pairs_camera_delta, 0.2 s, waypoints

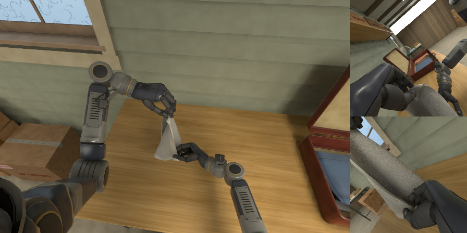R 0 162 679, -96 23 15, -8 -75 65, 0, tips 16 43 121, 20 58 124, 4 59 124, -12 56 122, -28 58 109. L -26 -9 558, 49 64 59, -86 23 46, 0, tips 20 -44 122, 23 -59 126, 4 -57 125, -13 -52 121, -27 -54 109. Base. Head 9 49. Camera 1575, 0 -66 -75

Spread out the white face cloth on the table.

R: position x=-1 y=-1 z=+0 grip=+1 thumb thumb_x=+2 thumb_y=+20 thumb_z=-9 index index_x=+0 index_y=-13 index_z=-5 middle middle_x=+1 middle_y=-6 middle_z=-2 ring ring_x=+0 ring_y=-2 ring_z=+0 little little_x=+0 little_y=-1 little_z=+0 | L: position x=+0 y=+0 z=+0 rotation rx=+0.1 ry=+0.0 rz=-0.1 thumb thumb_x=-2 thumb_y=-22 thumb_z=-11 index index_x=-3 index_y=+19 index_z=-7 middle middle_x=+0 middle_y=+7 middle_z=-3 ring ring_x=+0 ring_y=+0 ring_z=+0 little little_x=+0 little_y=+0 little_z=+0 | head pan=+0.0 tilt=+0.2
